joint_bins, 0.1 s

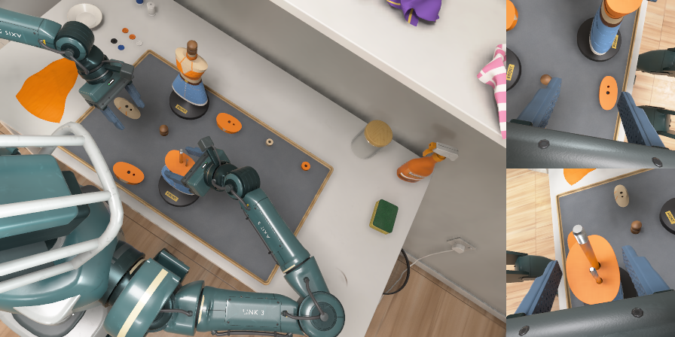R joints 110 65 -103 132 -55 43 -33, 338 -77 209, 3 77 -64, 100 -4 -1, 73. L joints 133 50 -117 121 -47 57 -32, 361 91 238, 0 -51 -86, -100 0 0, 67. Torso joints 326. Base. Camera 56 -276 1074, 40 4 -92, 52 -84 18

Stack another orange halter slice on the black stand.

129 140 132 128 136 139 119 170 128 128 128 128 128 128 129 155 128 128 128 128
